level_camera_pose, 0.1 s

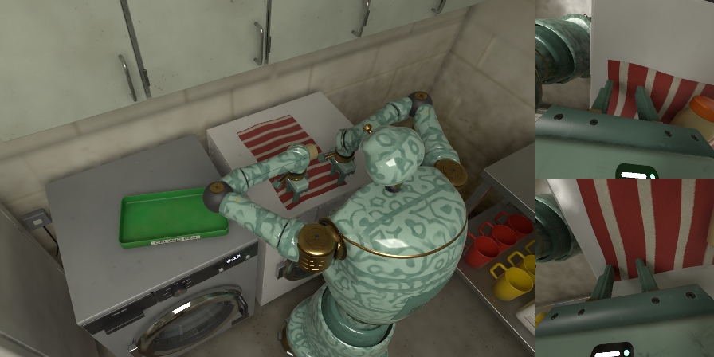R 318 1083 864, 0 100 0, -46 0 89, 38. L 141 1070 767, 2 100 0, -46 1 89, 39. Base. Camera 1105, 4 79 62, 100 -5 0
R580771466500600500454500589038 L535767442502600500454501589039 B500500500

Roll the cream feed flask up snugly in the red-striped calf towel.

R579773466500600500454500589038 L535773441502600500454501589039
